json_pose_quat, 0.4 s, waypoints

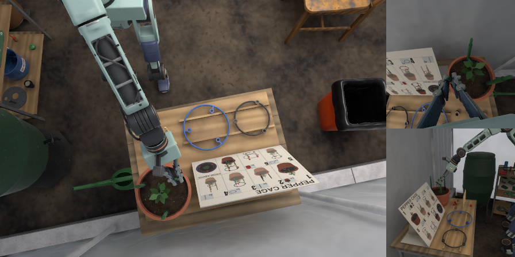R 709 270 264, 54 22 -81, 37 -93 -1, 10. Base. Camera 688 327 1097, -17 0 -99, 3 100 0
{"arm": {"position": [0.709, 0.270, 0.264], "rotation": [0.060, -0.935, -0.179, -0.299], "gripper": 0.010}, "base": [0.000, 0.000, 0.000]}

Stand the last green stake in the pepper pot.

{"arm": {"position": [0.709, 0.270, 0.242], "rotation": [0.059, -0.933, -0.179, -0.305], "gripper": 0.000}}
